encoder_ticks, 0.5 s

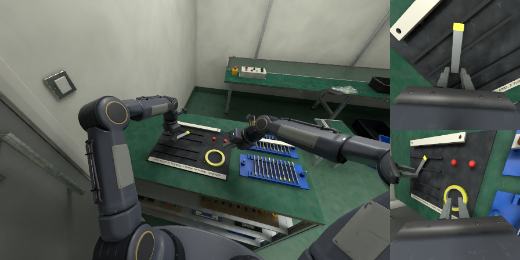R joints 12 37 35 95 -16 43 12, 513 -26 100, 13 53 -84, 25 -84 -49, 15. L joints 9 41 8 76 -28 65 -32, 561 270 37, 0 0 -100, -67 -74 0, 27. Torso joints 497. Base. Camera 53 20 635, 69 17 -70, 24 -97 0
2180,2474,2443,3124,1870,2538,2186,15,2145,2519,2139,2916,1726,2783,1684,27,497,0,0,2048

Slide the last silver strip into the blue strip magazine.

2179,2474,2443,3124,1870,2539,2186,15,2149,2530,2136,2923,1723,2764,1686,0,497,0,0,2048
